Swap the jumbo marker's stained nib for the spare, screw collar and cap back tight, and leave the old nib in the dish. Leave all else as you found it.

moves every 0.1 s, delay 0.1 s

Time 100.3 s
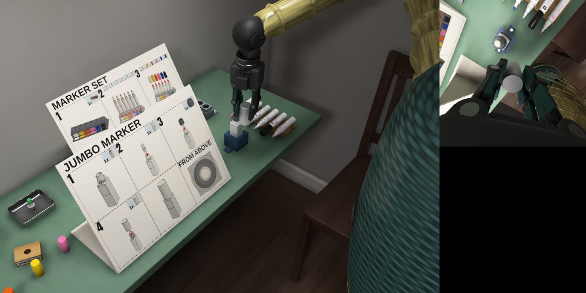C541 R518682506500600500596500471031e626593548

R495491510500452500500
R495491511500453500500
R495492511500454500500
R494494512501454500500e502502501
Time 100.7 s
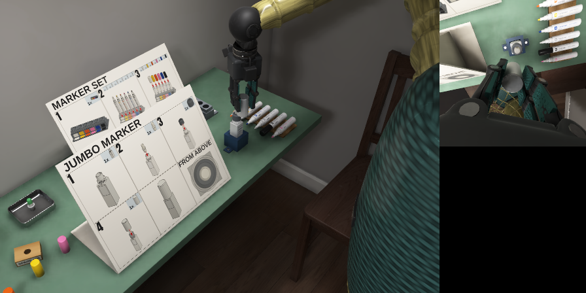C541 R516678511500600500591500541031e627593548

R494495514501453500500
R494497515500455500500
R494500513500464500500
R496503509500474500500
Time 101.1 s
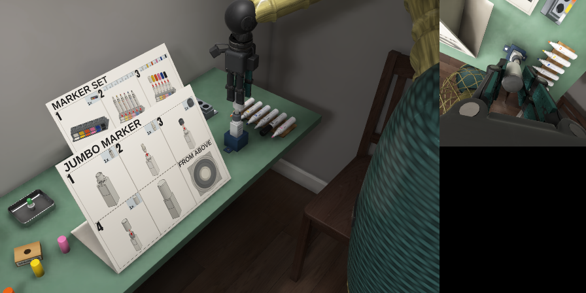C541 R513677517500600500545500589030e627593548

R498502504501486500500
hold
R500500499
hold
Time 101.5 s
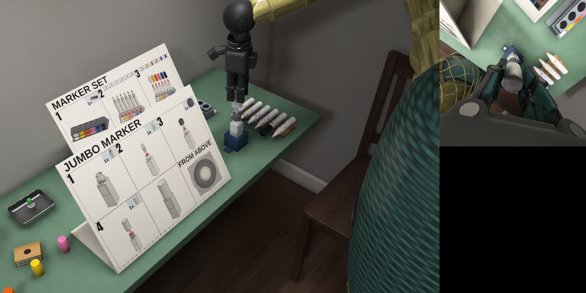C541 R512678519500600501529499596030e626593548

hold
R500501499
R500508499499500500500
R500516499
R500521499e495504501
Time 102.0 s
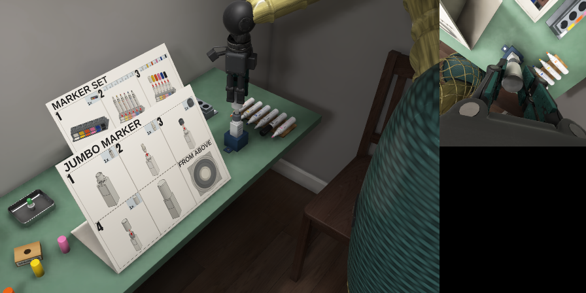C541 R512679519500600500529500596030e625593548

R500522500e494505501
R500519500e495503501
R500514499e496503501
R500511499
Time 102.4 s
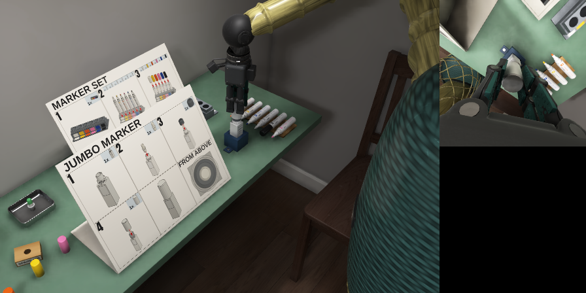C541 R512689519501600500529500596030e623594549

R500510499
R500506499
hold
R500501499
